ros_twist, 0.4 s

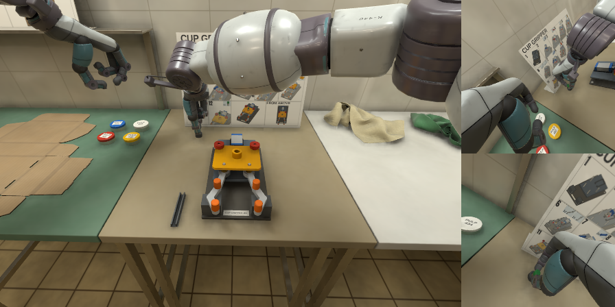R 891 125 39, 0 0 -100, 100 -9 0, 2, tips 21 41 152, 24 72 154, 9 55 84. L 823 337 194, 0 0 -100, -87 50 0, 8, tips 24 -38 133, 26 -78 136, 8 -54 93. Base. Camera 265 2 392, 80 2 -60, 2 -100 0

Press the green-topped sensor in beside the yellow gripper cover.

right_twist: {linear: {x: 0.000, y: 0.000, z: 0.019}, angular: {x: 0.00, y: 0.00, z: 0.00}}
right_gripper: {position: 0.000}
right_thumb: {thumb_x: 0.000, thumb_y: 0.000, thumb_z: 0.000}
right_index: {index_x: 0.000, index_y: 0.000, index_z: 0.000}
right_middle: {middle_x: 0.000, middle_y: 0.000, middle_z: -0.013}
left_twist: {linear: {x: 0.000, y: 0.000, z: 0.000}, angular: {x: 0.00, y: 0.00, z: 0.00}}
left_gripper: {position: 0.007}
left_thumb: {thumb_x: 0.000, thumb_y: 0.000, thumb_z: 0.000}
left_index: {index_x: 0.000, index_y: 0.000, index_z: 0.000}
left_middle: {middle_x: 0.000, middle_y: 0.000, middle_z: 0.000}
cmd_vel: {linear: {x: 0.000, y: 0.000}, angular: {z: 0.000}}
